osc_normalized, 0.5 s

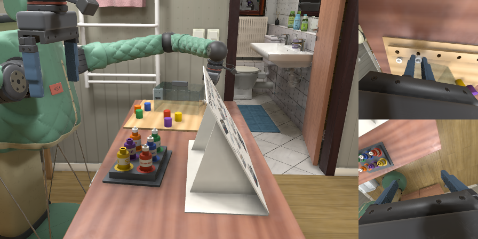R 557 -684 318, 0 0 -100, 0 -100 0, 110. L 754 201 58, -10 1 -99, -5 -100 0, 16. Camera 882 -1206 453, -18 93 -34, 98 19 1

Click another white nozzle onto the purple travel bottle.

[-0.002, -0.002, 0.000, 0.000, 0.000, 0.000, -1.00, -0.088, -0.300, 0.596, 0.000, 0.000, 0.000, 0.99]
